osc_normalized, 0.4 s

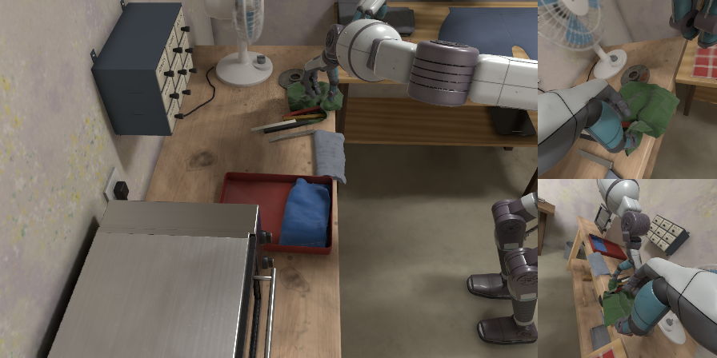R 641 -403 1002, 16 19 -97, 62 74 25, 64, tips 21 16 153, 30 100 154, 6 100 154. L 767 -247 895, -13 8 -99, -77 62 15, 40, tips 21 -28 153, 30 -88 155, 5 -88 155. Base. Camera 791 1004 1855, 9 -67 -74, -100 -9 -4

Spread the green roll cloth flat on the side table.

[0.000, 0.000, 0.000, 0.000, 0.000, 0.000, -0.08, 0.000, 0.000, 0.000, 0.000, 0.000, 0.000, 0.000, 0.000, 0.000, 0.037, 0.023, -0.009, 0.121, 0.167, 0.307, 0.31, 0.000, 0.000, 0.000, 0.000, 0.000, 0.000, 0.000, 0.000, 0.000, 0.000, 0.000, 0.000]
